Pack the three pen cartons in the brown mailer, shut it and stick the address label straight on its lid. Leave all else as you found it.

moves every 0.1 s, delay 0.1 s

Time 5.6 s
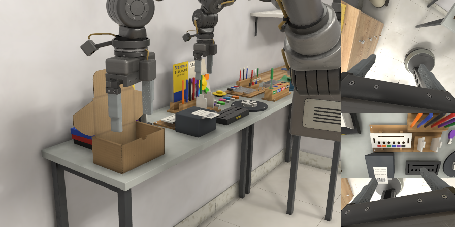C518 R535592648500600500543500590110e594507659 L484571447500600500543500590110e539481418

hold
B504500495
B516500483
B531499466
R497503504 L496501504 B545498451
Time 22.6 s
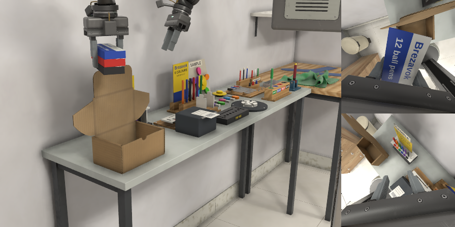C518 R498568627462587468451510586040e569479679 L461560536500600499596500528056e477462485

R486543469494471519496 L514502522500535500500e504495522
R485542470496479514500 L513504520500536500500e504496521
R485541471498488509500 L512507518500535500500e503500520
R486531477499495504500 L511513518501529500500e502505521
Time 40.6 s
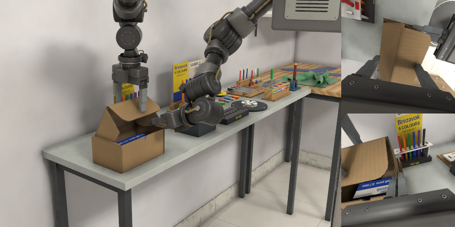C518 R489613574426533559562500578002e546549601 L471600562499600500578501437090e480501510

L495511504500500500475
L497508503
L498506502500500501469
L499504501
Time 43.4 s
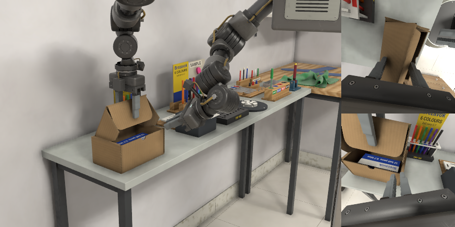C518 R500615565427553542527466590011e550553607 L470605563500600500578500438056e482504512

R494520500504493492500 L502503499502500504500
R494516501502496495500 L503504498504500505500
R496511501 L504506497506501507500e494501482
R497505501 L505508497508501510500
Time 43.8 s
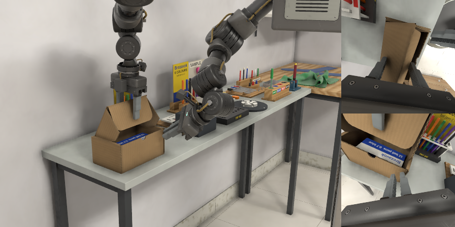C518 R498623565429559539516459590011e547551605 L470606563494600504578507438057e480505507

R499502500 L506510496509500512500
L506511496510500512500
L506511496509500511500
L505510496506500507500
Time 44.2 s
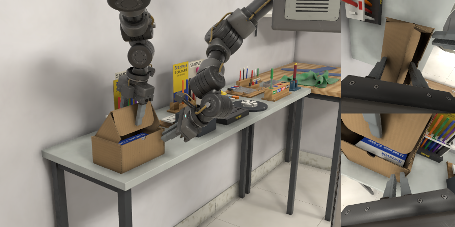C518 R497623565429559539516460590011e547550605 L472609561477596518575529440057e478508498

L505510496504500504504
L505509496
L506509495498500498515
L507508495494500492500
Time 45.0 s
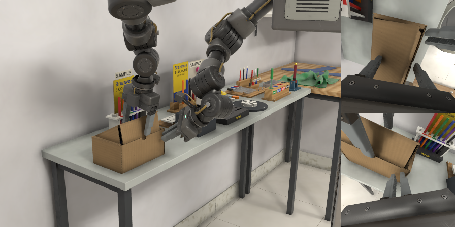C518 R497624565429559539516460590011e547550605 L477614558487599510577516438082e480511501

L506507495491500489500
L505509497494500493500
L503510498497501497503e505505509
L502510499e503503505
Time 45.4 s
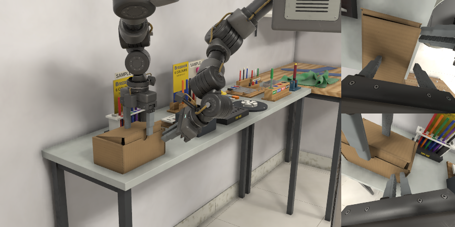C518 R497623565429559539516460590011e547550604 L478616556499600500578501438082e482512506

L502510499
L501508500
hold
L501504500
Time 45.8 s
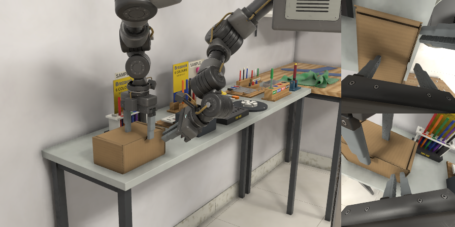C518 R497623565429559539516460590011e547550605 L478618556499600500578501437084e482513507

hold
hold
hold
R508496499 L500494500
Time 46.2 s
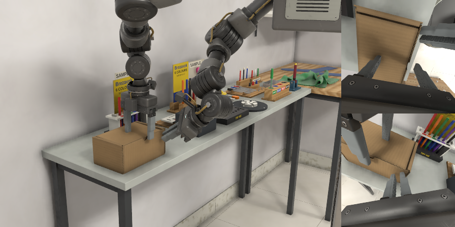C518 R497623565429559539516460590011e547550605 L478619556498600501578502437085e482513507

R517491500500499499518 L498484498500500498497
R529486510500495492500 L484475492503500496500
R536483523500490485500 L470473484506500495500
R539484535499483480500 L458474478508499493500
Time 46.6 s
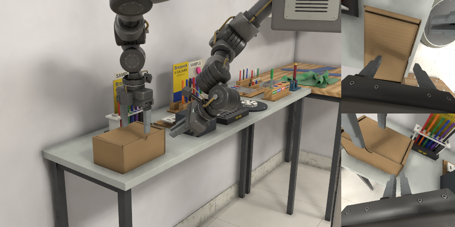C518 R508618569433567534505459591025e556557617 L472610553503600504578501437082e478507500

R537488541496477478500 L454478476509499492500
R535492543493472481500 L459483479508500494500
R533496540491471485500e508448587 L471488485506500496500
R528498534494476492500e503439579 L485493493
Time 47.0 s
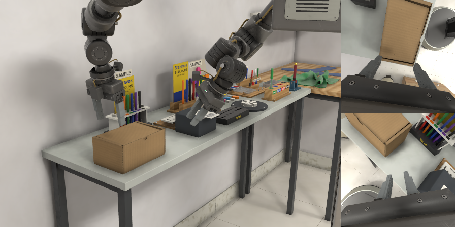C518 R523614585446584505462470588029e571552649 L456603545512598515578500438082e476503489

R523501527497483498500e517456557 L494498498501500499500
R521502523499486502500e531476542
R519500523500487504500e537485533
R519500522504488506500
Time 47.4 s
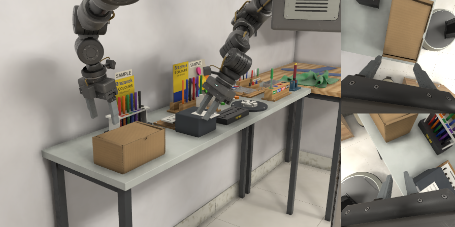C518 R530615594447584493446472579029e578540665 L455602544513598516578500438082e475502488

R519500522507490509500
R520502524509491510500
R520502525510492510500
R521501525513492513500
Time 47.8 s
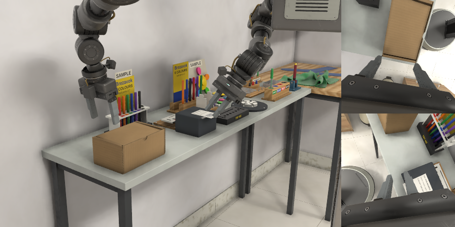C518 R540615605438578493439457566029e598542673 L455602544513598516578500438082e476502488

R524500526517493515500
R525499528519495516500
R523498525519497515500e545520485
R518499520516498512500e540516485
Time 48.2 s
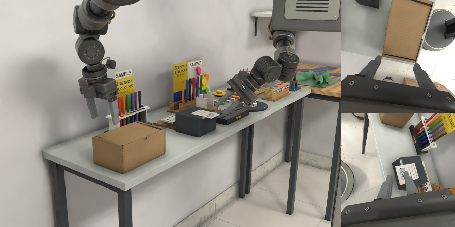C518 R549615615424564505445431547029e617550668 L455602544513598516578500438082e476502488

R511500511511499508500
R504500504
hold
hold
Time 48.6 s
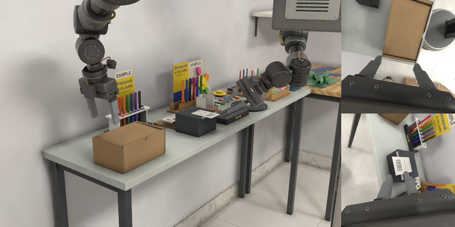C518 R553614618419558510450423540029e624553666 L455602544513598516578500438082e475502488

hold
hold
R496501496
R491504493e499506494
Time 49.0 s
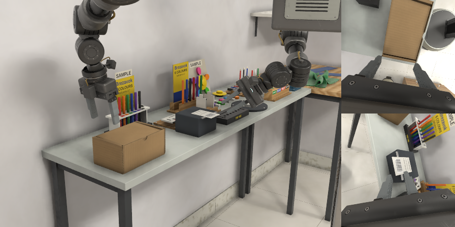C518 R552615618419558510450423540029e623553665 L455602544513598516578500438082e475502488

R484510495e498507493
R480514498
R479515500
R482512501
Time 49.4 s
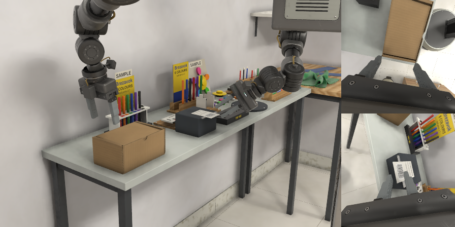C518 R544620616419558510450423540029e620556663 L455602544513598516578500438082e476502488

R488509501
R493505501
R495501502
R496498503
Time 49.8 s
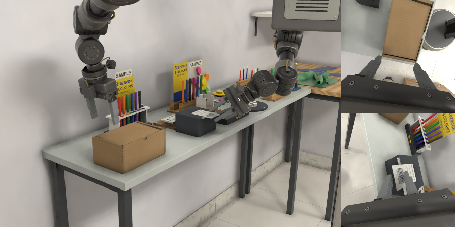C518 R541622617419558510450423540029e618556662 L455602544513598516578500438082e476502488

R497494503
R498491501500500500494
R499491501
R499493501500500500482
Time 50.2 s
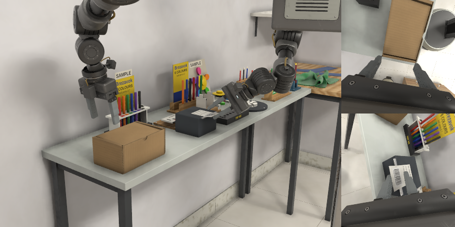C518 R540619618419558510450423540023e618555664 L455602544513598516578500438082e476502488

R499497501
R500500500500500500496
R501503498
R503503498
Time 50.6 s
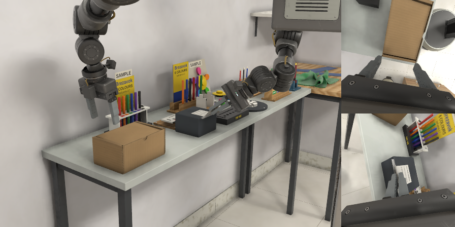C518 R540619618419558510450423540005e618555664 L455602544513598516578500438082e476502488

R502502498
hold
hold
R500500500500500500495 L500500500
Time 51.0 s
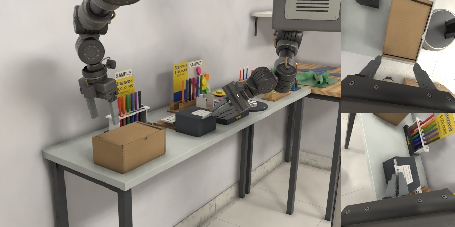C518 R540619617419558510450423540005e618555663 L455602544513598516578500438082e476502488

hold
hold
hold
hold
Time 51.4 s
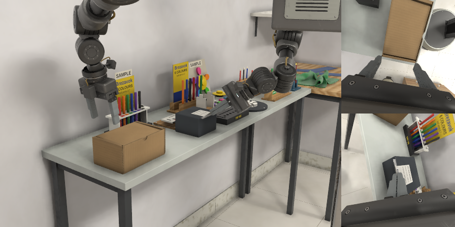C518 R540619617419558510450423540000e618555663 L455602544513598516578500438082e476502488

hold
R501497500
R501493500
R501486500501500501500
R501479499503500503500
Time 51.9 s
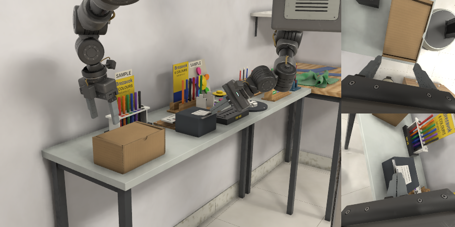C518 R540616617419558510450423539000e619555664 L455602544513598516578500438082e475502488

R501472498506500508500
R502468498508500511500e523512485
R502473499508500511500e525511485
R502480500506500508500e519508489
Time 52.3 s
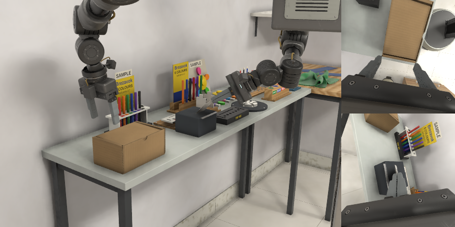C518 R541605617413547515460414532000e626558659 L455602544513598516578500438082e476502488

Re508504494
R500497500
hold
hold
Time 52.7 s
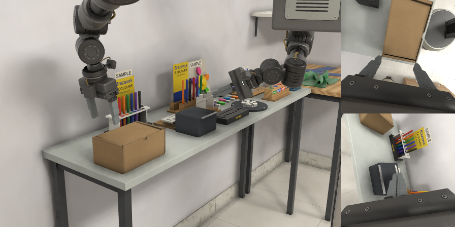C518 R541602617411543516463412529000e628559658 L455602544513598516578500438082e475502488

R492498492e499507491
R482496484e498515481
R471495473e493524468
R462494466499500499500e481527461
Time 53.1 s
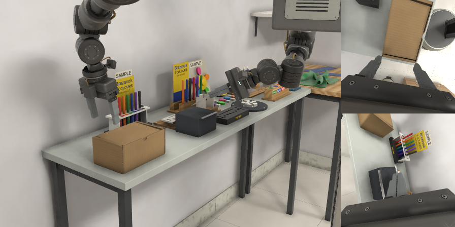C518 R534601611411543516463412529000e627564651 L455602544513598516578500438082e475502488

R458493461e471526458
R457493461499500499500e472524454
R457494462499500498500e471521453
R459496463e466516457
